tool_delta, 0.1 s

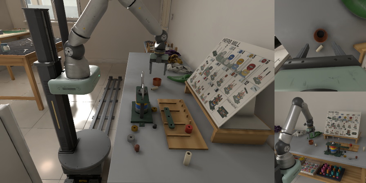R 143 345 921, 0 100 -1, 99 0 -16, 80. Base. Camera 1240, 1 47 88, 100 -3 0

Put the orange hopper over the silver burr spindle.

R515503514499501501500
